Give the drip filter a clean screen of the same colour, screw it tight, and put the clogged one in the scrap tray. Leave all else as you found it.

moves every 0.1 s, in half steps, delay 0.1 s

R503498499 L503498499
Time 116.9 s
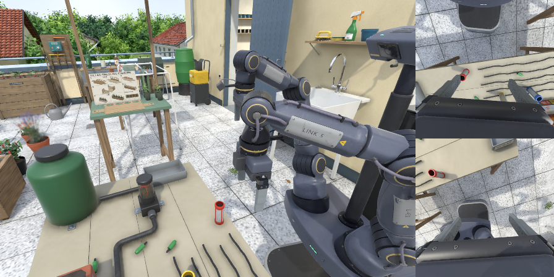C527 R532581433500600500480500598110e594556468 L526597356500600500520500402110e600559338

R503494499 L503494499
R502486501e498486499 L502486501e498486499
R502472501e500470500 L502472501e500470500
R502458501e500458500 L503458499e500458500
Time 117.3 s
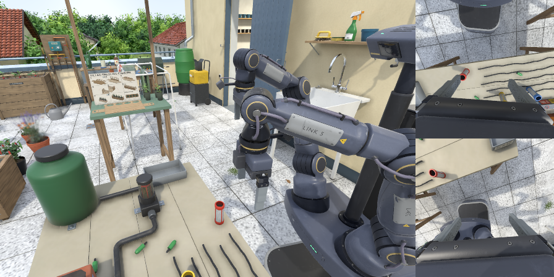C527 R532578433500600500480500598110e594553468 L526593356500600500520500402110e600556338

R503448499e497456497 L503448499e497458501
R503442499e499454491 L502442501e495458502
R503448499e500456496 L502450501e497458503
R503454499e497456501 L503456499e499456502
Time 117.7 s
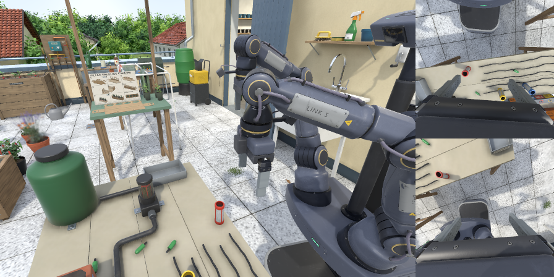C527 R532567433500600500480500598110e594543467 L526583356500600500520500402110e599547339

R502456501e500456500 L503456499e500458500
R502454501e500456500 L502454501e498456499
R503454499e500456500 L502454501e497456501
R502454501e500456500 L503454499e499456502
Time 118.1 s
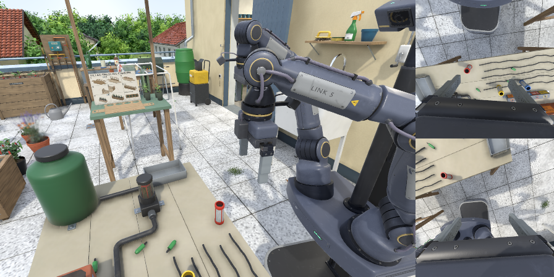C527 R532558433500600500480500598110e594534467 L526573356500600500520500402110e599537339

R503458499e497458501 L503456499e500458500
R503456499e499458502 L503456499e498458499
R502458501e499458504 L502458501e498456499
R502466501e502456505 L502466501e501456498
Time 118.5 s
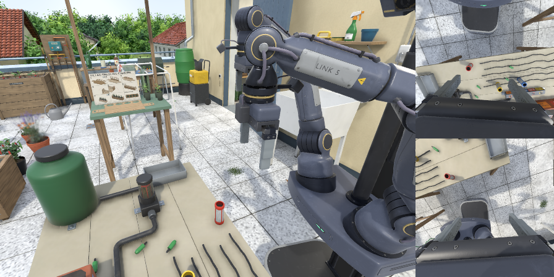C527 R532549433500600500480500598110e593524468 L526564356500600500520500402110e599528339

R502478501e502470505 L502480501e503468499
L503492499
R503498499
hold
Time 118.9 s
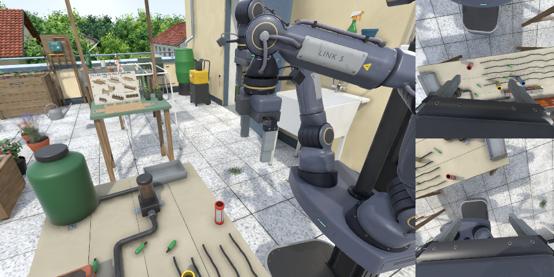C527 R532546433500600500480500598110e594520468 L526562356500600500520500402110e600524338

hold
hold
B503497502
B509491505
B518482510
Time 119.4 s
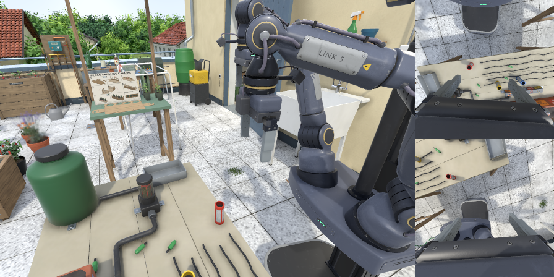C527 R532546433500600500480500598110e592521469 L526562356500600500520500402110e599524339

B526474515
B532467519
B538462522
B543457524
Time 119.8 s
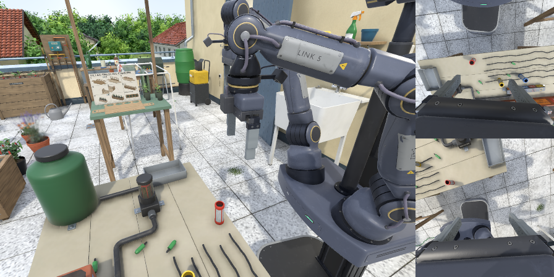C527 R517546437500600500475500597110e573521476 L515562360500600500525500403110e586524347

B546455526
B549452528
B549452529
B548453528
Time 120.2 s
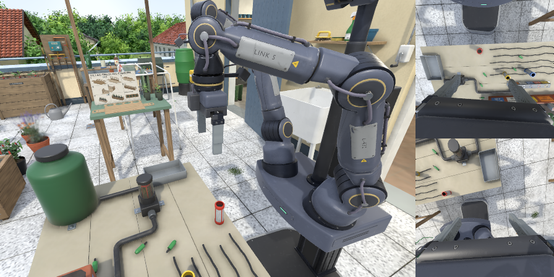C527 R491546442500600500468500595110e543521486 L495562365500600500532500405110e567524358

B545455526
B541459523
B537463521
B530470517
